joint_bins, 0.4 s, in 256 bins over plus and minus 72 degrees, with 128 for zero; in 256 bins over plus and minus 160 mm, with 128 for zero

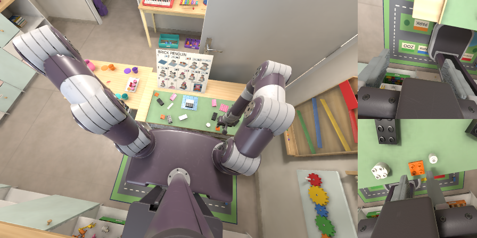R joints 13 43 40 108 -3 -11 -10, 307 -245 73, 0 1 -100, -1 -100 -1, 31. L joints 49 17 34 121 0 8 -50, 232 389 207, 0 0 -100, -1 -100 0, 94. Torso joints 843. Base. Camera -3 9 895, 36 6 -93, 16 -99 0

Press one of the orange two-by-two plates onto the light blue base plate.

128 130 128 127 128 127 128 85 128 128 128 128 128 128 128 255 128 128 128 128
